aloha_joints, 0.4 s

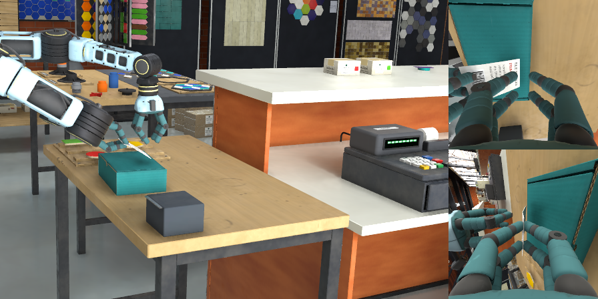R joints 59 19 -95 114 -6 -100 -83, 487 -14 119, 89 -8 -44, -44 4 -90, 0, tips 19 -5 131, 19 6 131, -19 4 130, -19 -7 130. L joints 92 -4 -103 47 98 -80 -135, 574 -22 128, 5 0 -100, 99 -9 5, 17, tips 19 16 131, 19 -17 131, -19 -16 131, -19 17 131. Torso joints 771. Base. Camera -172 -1875 581, 46 85 -24, 88 -47 4
[1.609, -0.067, -1.792, 0.818, 1.711, -1.394, -2.357, 0.15, 0.019, 0.016, 0.131, 0.019, -0.017, 0.131, -0.019, -0.016, 0.131, -0.019, 0.017, 0.131, 1.030, 0.338, -1.662, 1.996, -0.106, -1.747, -1.457, 0.00, 0.019, -0.005, 0.131, 0.019, 0.006, 0.131, -0.019, 0.004, 0.130, -0.019, -0.007, 0.130, 0.771, 0.000, 0.000, 0.000]

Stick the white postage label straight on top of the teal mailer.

[1.608, -0.066, -1.792, 0.818, 1.711, -1.393, -2.358, 0.15, 0.019, 0.016, 0.131, 0.019, -0.017, 0.131, -0.019, -0.017, 0.131, -0.019, 0.017, 0.131, 1.029, 0.268, -1.648, 1.929, -0.092, -1.744, -1.466, 0.00, 0.019, 0.011, 0.122, 0.019, -0.016, 0.118, -0.019, -0.017, 0.118, -0.019, 0.013, 0.118, 0.771, 0.000, 0.000, 0.000]
